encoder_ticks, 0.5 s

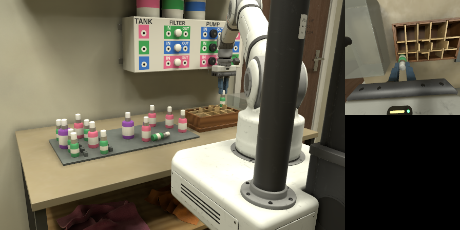R joints 32 58 55 0 68 -31, 663 -377 134, -2 0 -100, 1 100 0, 17. Torso joints 496. Base. Camera -368 515 382, 83 -50 -26, -51 -86 2
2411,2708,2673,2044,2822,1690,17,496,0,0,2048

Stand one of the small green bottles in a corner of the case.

2411,2730,2683,2044,2790,1690,0,496,0,0,2048
